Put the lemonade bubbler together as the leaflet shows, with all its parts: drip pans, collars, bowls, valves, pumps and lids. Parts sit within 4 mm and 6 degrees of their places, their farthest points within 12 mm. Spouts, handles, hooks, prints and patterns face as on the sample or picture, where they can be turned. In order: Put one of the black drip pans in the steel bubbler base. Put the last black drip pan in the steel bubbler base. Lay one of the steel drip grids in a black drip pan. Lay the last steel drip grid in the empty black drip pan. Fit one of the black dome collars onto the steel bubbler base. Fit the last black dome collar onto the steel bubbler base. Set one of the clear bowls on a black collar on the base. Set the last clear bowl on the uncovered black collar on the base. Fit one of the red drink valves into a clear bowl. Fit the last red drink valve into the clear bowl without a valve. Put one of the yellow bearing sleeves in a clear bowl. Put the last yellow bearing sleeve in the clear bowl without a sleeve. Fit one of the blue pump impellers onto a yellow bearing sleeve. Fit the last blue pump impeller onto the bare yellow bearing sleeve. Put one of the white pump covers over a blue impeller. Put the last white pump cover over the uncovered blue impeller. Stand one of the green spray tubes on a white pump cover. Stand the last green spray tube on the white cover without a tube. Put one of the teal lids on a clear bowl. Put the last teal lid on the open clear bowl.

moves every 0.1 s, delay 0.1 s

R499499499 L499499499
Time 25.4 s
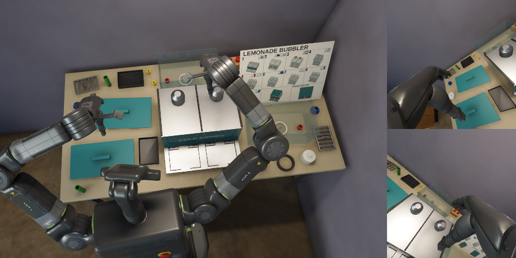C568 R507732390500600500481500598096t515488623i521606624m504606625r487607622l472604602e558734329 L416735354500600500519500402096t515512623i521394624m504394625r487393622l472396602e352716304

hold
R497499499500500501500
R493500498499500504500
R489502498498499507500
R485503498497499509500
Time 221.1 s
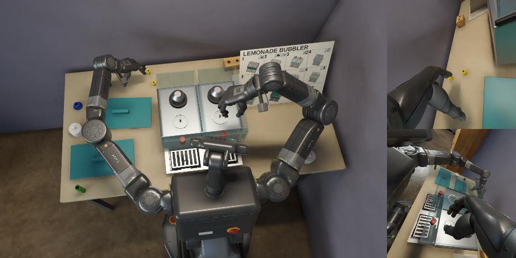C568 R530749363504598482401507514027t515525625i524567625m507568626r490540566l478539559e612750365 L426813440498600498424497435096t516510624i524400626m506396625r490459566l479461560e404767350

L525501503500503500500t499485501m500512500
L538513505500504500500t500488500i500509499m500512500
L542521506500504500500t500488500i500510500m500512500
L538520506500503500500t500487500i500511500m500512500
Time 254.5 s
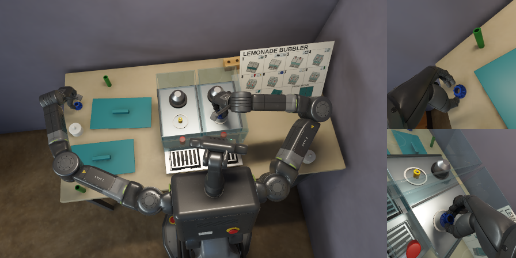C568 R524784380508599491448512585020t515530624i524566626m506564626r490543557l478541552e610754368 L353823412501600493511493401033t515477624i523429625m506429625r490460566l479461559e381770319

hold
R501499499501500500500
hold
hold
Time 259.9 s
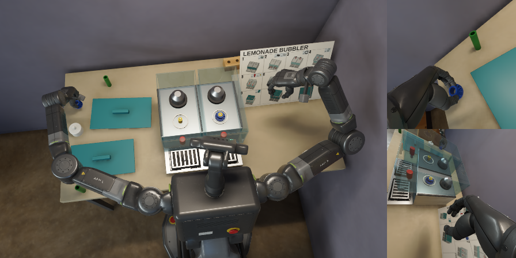C568 R579761389506600496413507548029t515525624i524569626m507569626r490540566l478539559e638763342 L361819410501600493508493401020t516472624i523436625m507437626r490458558l478460553e379769315

L544467487500504500500
R501499499 L545467487500504500500e496490484
L546466487500505500500
L545466487499505500500
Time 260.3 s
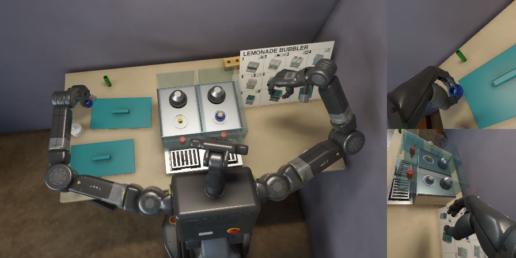C568 R579761389506600496413507548029t515525624i524569626m507569626r490540566l478539559e638764342 L378807405500600494503494400020t515472624i523436625m506437625r490458558l479459553e377765306

L545466487499504500500
L546466487500504500500
L545466487500505500500
L546466487500505499500
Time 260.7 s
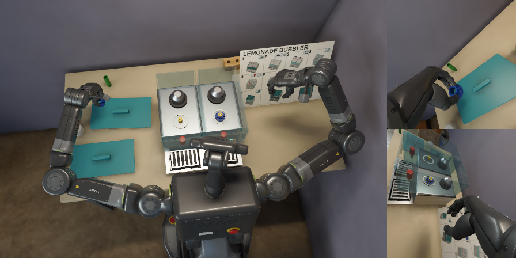C568 R579761389506600496413507548029t515525624i524569626m507569626r490540566l478539559e638763342 L399791399499600494496494400020t515472624i523436625m506437625r490458558l479459553e377763305

L545467488500505499500e504485506
L545467488500504500500
L545466487500504500500
L545467487499505500500
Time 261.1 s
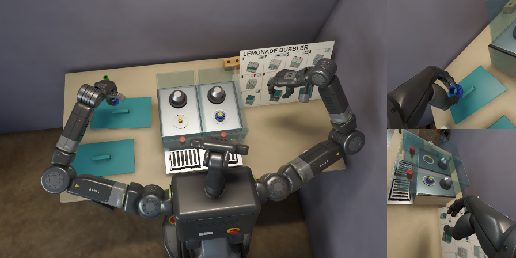C568 R579761389506600496413507548029t515525624i524569626m507569626r490540566l478539559e638763342 L415779394498600494491494401020t515472624i523436625m506437625r490458558l479459553e379757308

L545466487500505500500
L545467487500504500500
L545466487500504499500e513474515
L545466487500505499500
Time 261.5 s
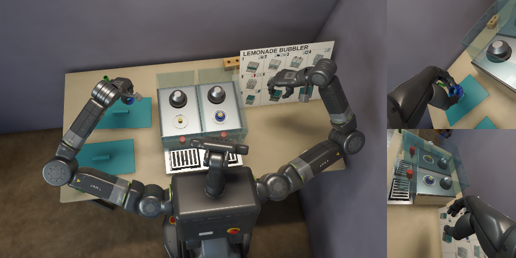C568 R579761389506600496413507548029t515525624i524569626m507569626r490540566l478539559e638763342 L434766389498600494484494401020t515472624i523436625m506437625r490458558l479459553e383748314

L545466486500505500500
L545468487500504500500
L547474486500504500500
L550482485500505500500t499493499l500500499e521475515
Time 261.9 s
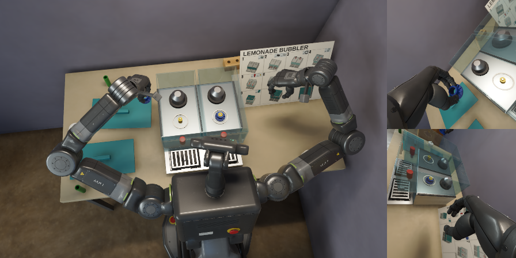C568 R579761389506600496413507548029t515525624i524569626m507569626r490540566l478539559e638763342 L454753383497600495478494403020t515472624i523436625m506437625r490458558l479459553e391737321

L550497485500505500500e520480514
L548511486500505500500e517486514
L540529488500504499500
L530540490500503499500
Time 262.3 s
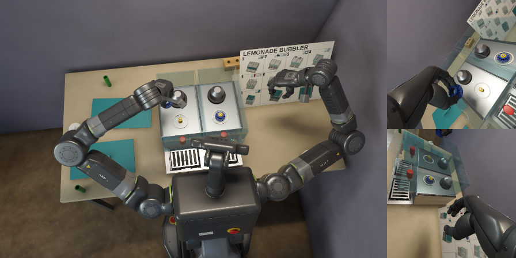C568 R579761389506600496413507548029t515525624i524569626m507569626r490540566l478539559e638763342 L475760377496600495471494405020t514472625i523436625m506437625r490458557l479459552e398731326

L522543492500503499500
L517535494
L511524496500501500500
L505513497e502500503
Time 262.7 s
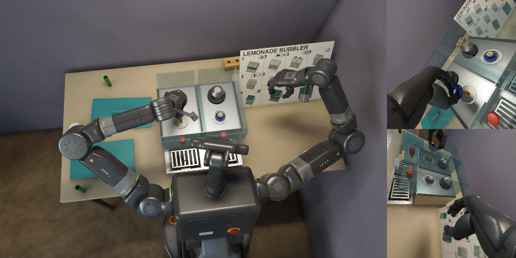C568 R579761389506600496413507548029t515525624i524569626m507569626r490540566l478539559e638763342 L481773375496600495468494405020t514472625i523436625m506437625r490458557l479459552e399734331

L501506498
hold
hold
hold
hold
